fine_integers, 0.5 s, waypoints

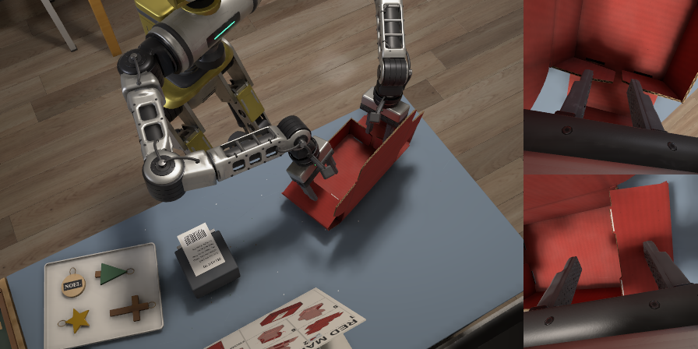R 503 -95 102, 35 15 -92, 2 -99 -15, 76. L 522 124 80, 10 -15 -98, -99 0 -10, 43. Base. Camera 792 -608 1235, -33 34 -88, 76 65 -4
50324,-9465,10178,-29390,64,-5332,7582,52205,12376,8049,21736,-22003,2771,4273,0,0,0

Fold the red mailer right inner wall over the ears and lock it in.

50221,-9953,10243,-29292,37,-5292,7582,52133,12458,7542,21674,-21970,2426,4273,58,0,3
